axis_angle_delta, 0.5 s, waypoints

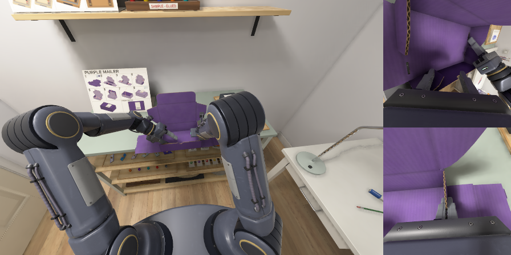R 556 -116 863, 60 0 -80, 0 -100 0, 2. L 485 49 904, -7 -69 -72, 1 -72 69, 60. Base. Camera 52 -10 1471, 67 -8 -74, -12 -99 0

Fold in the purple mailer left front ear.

right position: 0.0 0.0 -0.2; rotation: -0.15 0.09 -0.98 0.2; gripper: 0.0
left position: -0.3 -0.2 -0.1; rotation: -0.38 0.75 -0.54 0.4
base: 0.0 0.0 0.0
